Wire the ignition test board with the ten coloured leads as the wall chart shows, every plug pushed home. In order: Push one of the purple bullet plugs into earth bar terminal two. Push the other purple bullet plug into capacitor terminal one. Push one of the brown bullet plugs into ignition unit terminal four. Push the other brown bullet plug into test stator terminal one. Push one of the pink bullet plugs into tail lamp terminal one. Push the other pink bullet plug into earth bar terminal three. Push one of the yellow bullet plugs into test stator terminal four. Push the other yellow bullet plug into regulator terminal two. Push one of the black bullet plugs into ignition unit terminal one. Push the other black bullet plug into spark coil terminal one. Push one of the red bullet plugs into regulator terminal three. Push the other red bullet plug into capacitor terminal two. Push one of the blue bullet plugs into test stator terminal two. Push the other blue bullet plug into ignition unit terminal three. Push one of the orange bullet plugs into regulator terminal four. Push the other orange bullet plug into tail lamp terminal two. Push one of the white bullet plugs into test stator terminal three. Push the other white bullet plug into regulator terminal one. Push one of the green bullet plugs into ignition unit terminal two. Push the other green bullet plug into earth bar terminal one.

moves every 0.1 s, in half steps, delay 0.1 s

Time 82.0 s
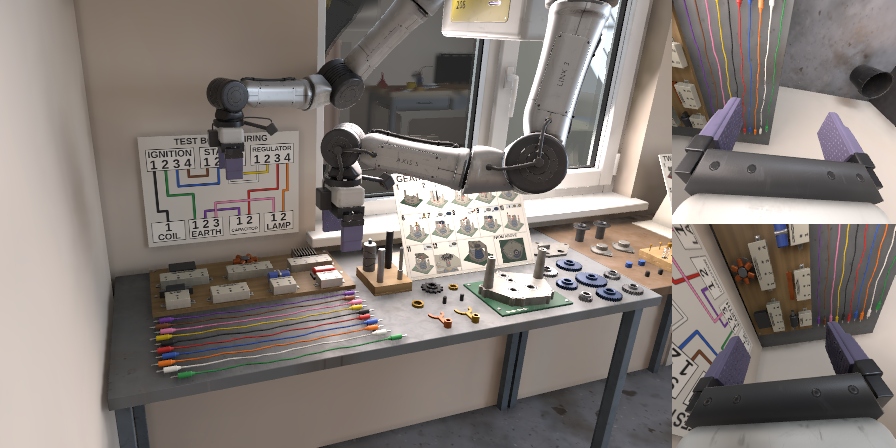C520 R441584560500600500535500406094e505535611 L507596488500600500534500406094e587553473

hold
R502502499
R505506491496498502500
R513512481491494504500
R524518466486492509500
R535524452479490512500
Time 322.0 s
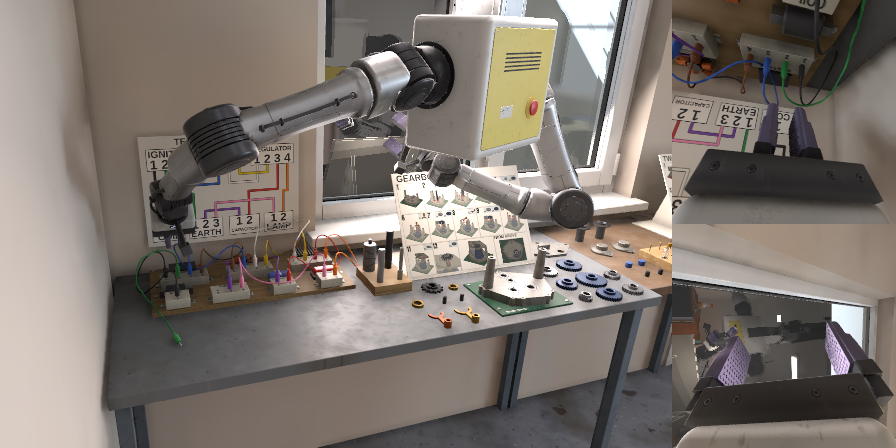C520 R540564613425452546510424436094e652604572 L406626552482584552406501466017e455546470

L500500500
hold
L500500496496500500500
L502502481487498495500
L504502467473496491500
L505502455464494486500
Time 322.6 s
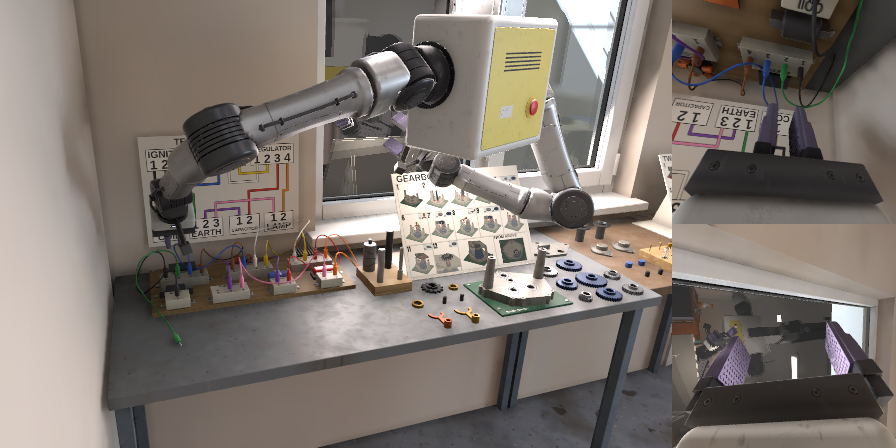C520 R540564613425452546510424436094e652604572 L406626550483586548406500465017e455545470

L504502449459492484500
L506502444456492481500
L507500441453492480500
L508500443452492479500
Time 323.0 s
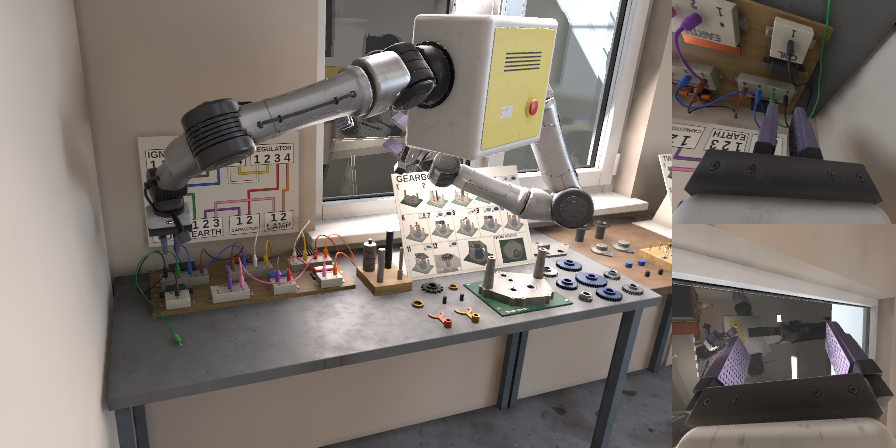C520 R540564613425452546510424436094e652604572 L407626539491597521408500460017e454543471

L508504443452492479500
L509508445454492478500
L508512447453492476500
L508518452455492475500
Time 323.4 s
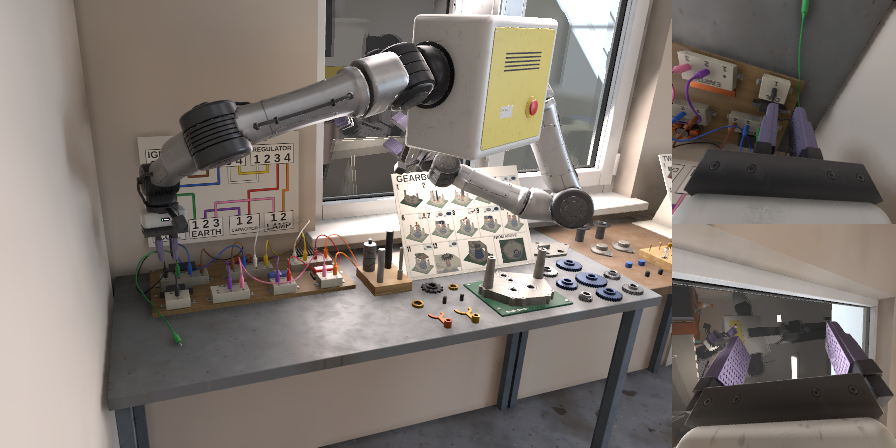C520 R540564613425452546510424436094e652604572 L409627527506599487411500455017e452545476

L509526454455492475500
L510530455455492475500
L509534458455494475500
L508542465457494476500
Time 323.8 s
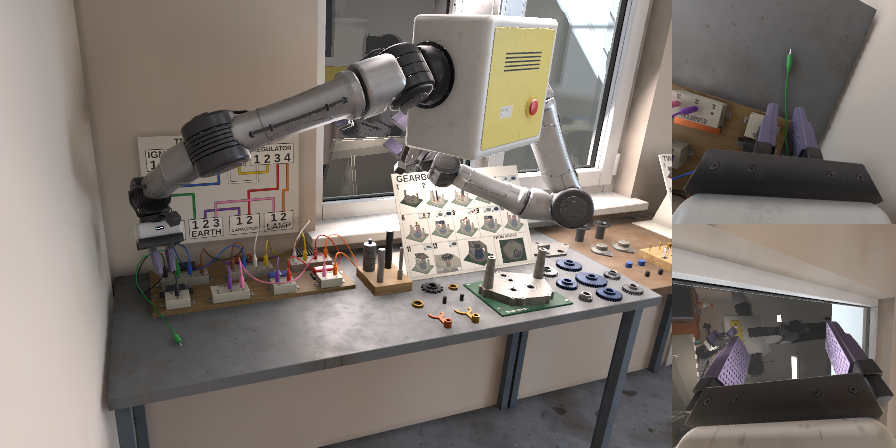C520 R540564613425452546510424436094e652604572 L411632517525587457414500450017e450551487

L507548472462494476500
L506550480468494480500
L505542487475496485500
L504524494
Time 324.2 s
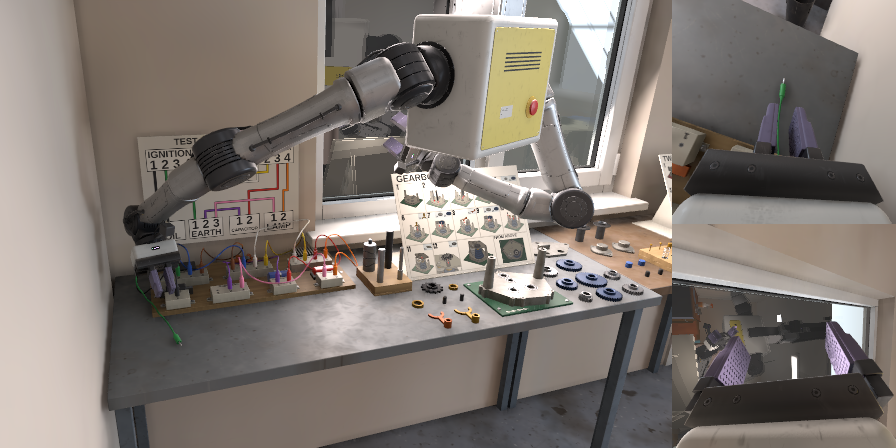C520 R540564613425452546510424436094e652604572 L412641511541567438416501445017e450563505

L501508497
hold
hold
L512510483
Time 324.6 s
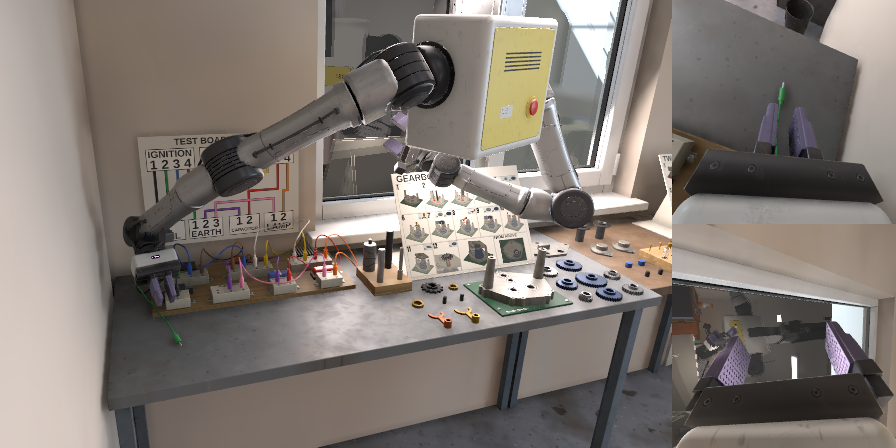C520 R540564613425452546510424436094e652604572 L412644510543562434417500445017e452567511

L525520464e501496460
L532530447e504500454
L530540450e509510467
L523546465500500500500e513522489
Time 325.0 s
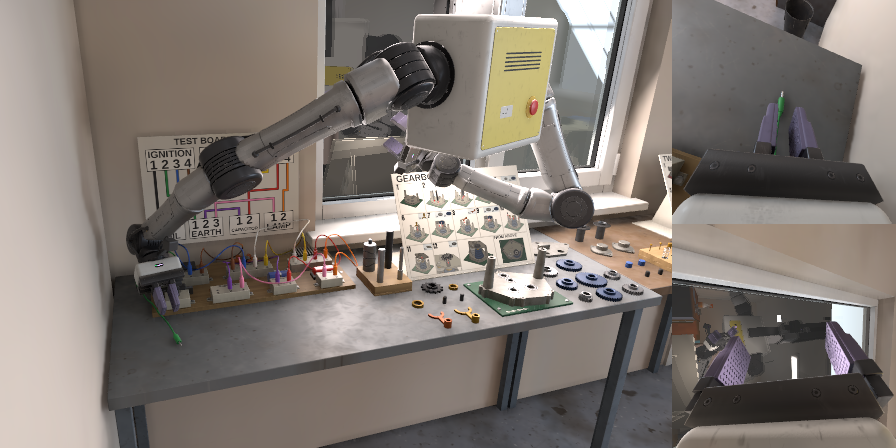C520 R540564613425452546510424436094e652604572 L417647503543562434416500445017e452567504

L516544477e516528510
L508534489e514526520
L503524496e510520522
L498516501e507516519
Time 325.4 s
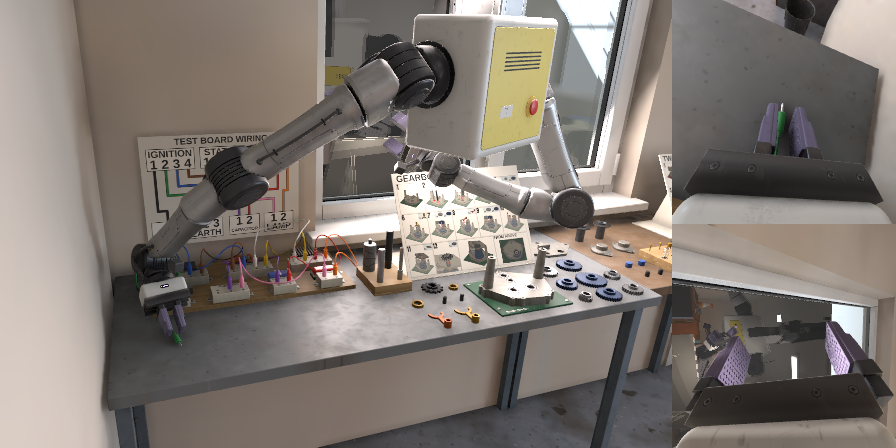C520 R540564613425452546510424436094e652604572 L420656498543562434417500445017e455572505

L498512501
hold
L500504500500500500483
hold
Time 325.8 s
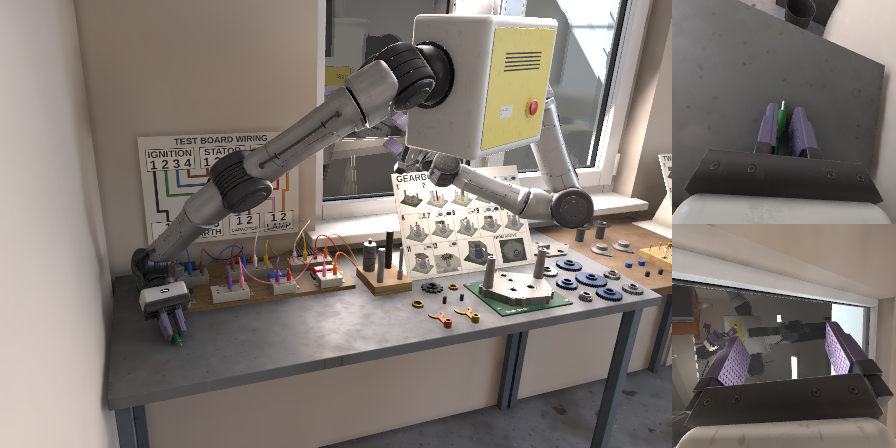C520 R540564613425452546510424436094e652604572 L420658498544561434417500445017e456574508

hold
hold
hold
hold
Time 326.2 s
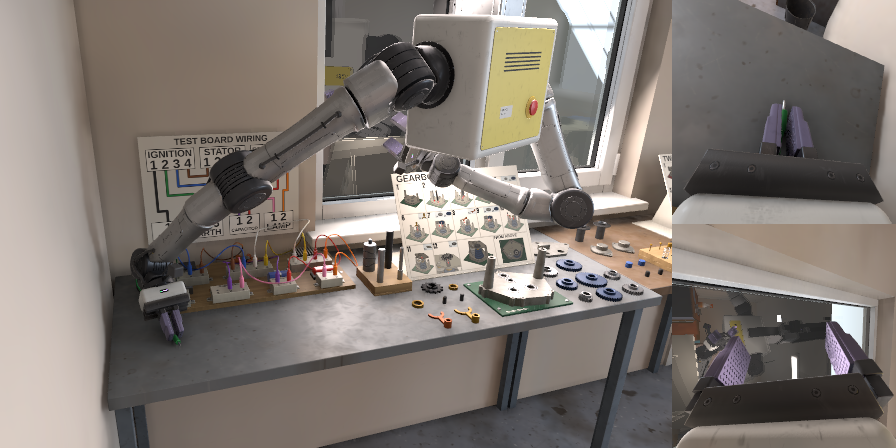C520 R540564613425452546510424436094e652604572 L420658498544561434417500445010e456574508

hold
hold
L504484505504502505500
L506460508510502506500
L505438511519504511500
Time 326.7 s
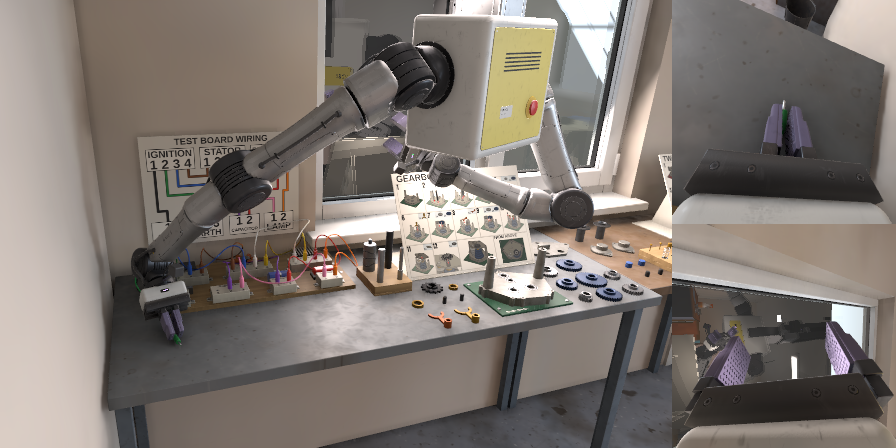C520 R540564613425452546510424436094e652604572 L420658498543562435416500445009e455572505

L506428517525504515500
L511428523531504518500
L516434528540506523500
L519444531545506525500
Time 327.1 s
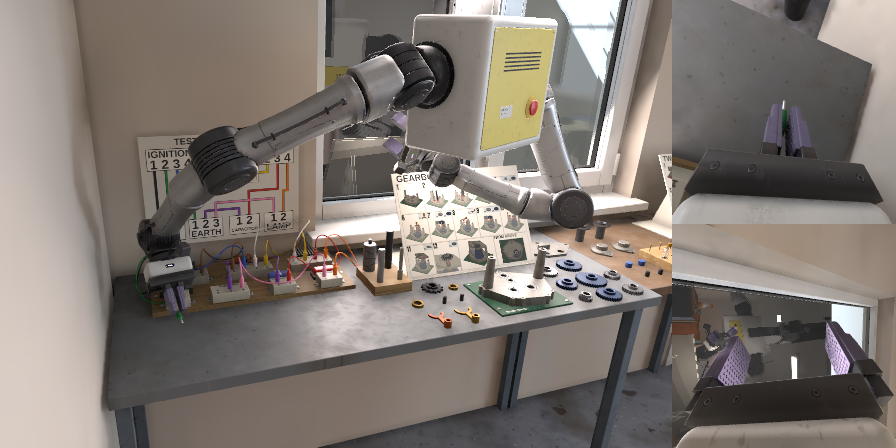C520 R540564613425452546510424436094e652604572 L422644502533577445414499448009e453556484

L520454533548506526500
L519468535550508525500
L520478537550508525500
L521484539551508524500
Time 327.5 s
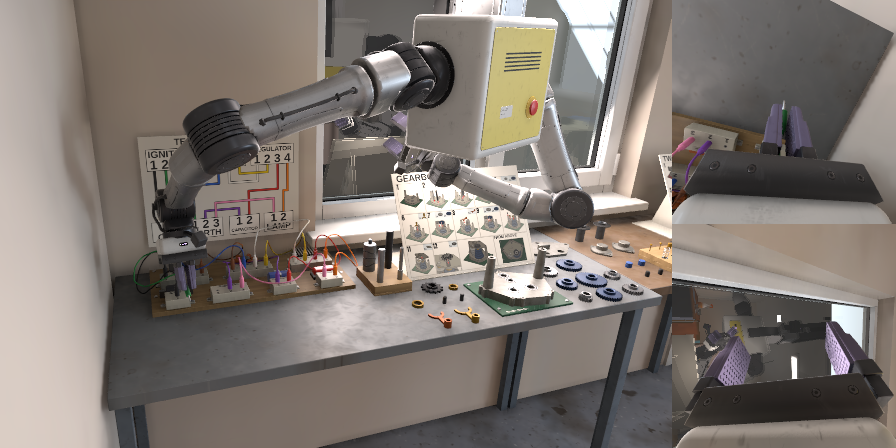C520 R540564613425452546510424436094e652604572 L426634508514595472412499453009e457542467

L523490540551508524500
L522494541551508524500
L522496541551508522500
L522500541551508522500
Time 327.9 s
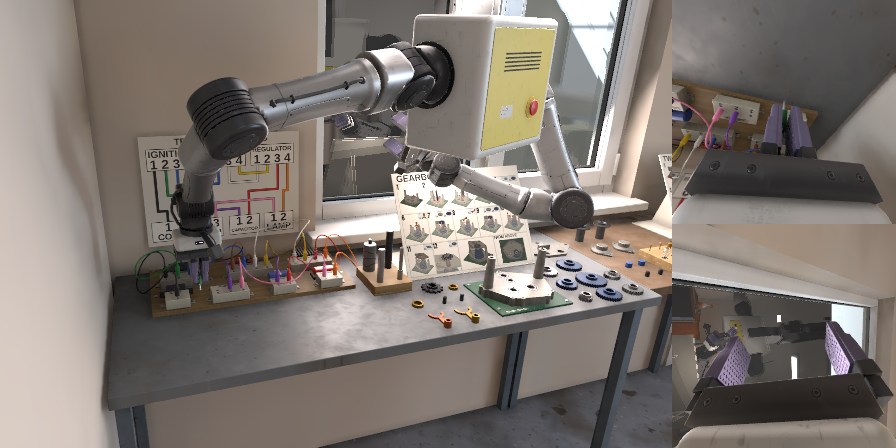C520 R540564613425452546510424436094e652604572 L430632517495600508409499458009e462534458

L522508541552508522500
L520518542546508518500
L514526538535506512500
L510532535527506509500
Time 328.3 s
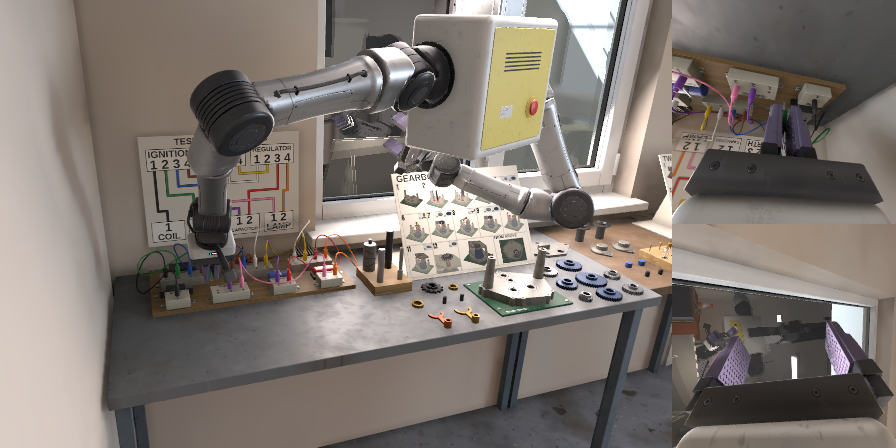C520 R540564613425452546510424436094e652604572 L434634525482589542407499463009e464532455

L505538538521504508500
L500544542516502506500
L494538543511502504500
L489522538
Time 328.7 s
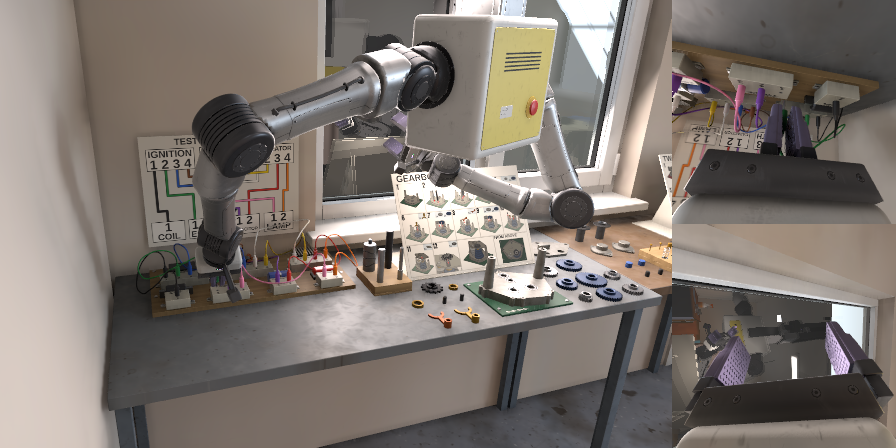C520 R540564613425452546510424436094e652604572 L435642533479580556406500466009e463543458

L488508526
L494502512
L499500503
hold
